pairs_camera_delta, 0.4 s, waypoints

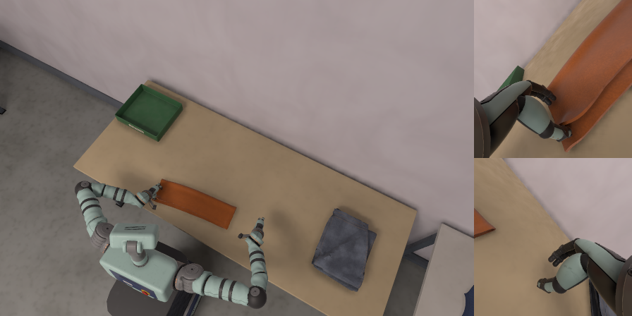R 118 373 1828, 4 32 95, 39 -88 28, 36, tips 13 15 105, 17 63 105, 4 63 105. L -478 214 2021, 1 36 93, -39 86 -32, 56, tips 13 -5 104, 18 -73 105, 3 -73 105. Base. Camera 2741, 2 -44 -90

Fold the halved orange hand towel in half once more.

R: position x=+0 y=+0 z=+0 grip=+1 thumb thumb_x=+0 thumb_y=+0 thumb_z=+0 index index_x=+0 index_y=+0 index_z=+0 | L: position x=-19 y=+37 z=-19 rotation rx=-3.3 ry=-1.1 rz=+0.5 grip=+1 thumb thumb_x=+0 thumb_y=+0 thumb_z=+0 index index_x=+0 index_y=+1 index_z=+0 middle middle_x=+0 middle_y=+0 middle_z=+0 | base forward=+0 left=+0 turn_left=+0.0
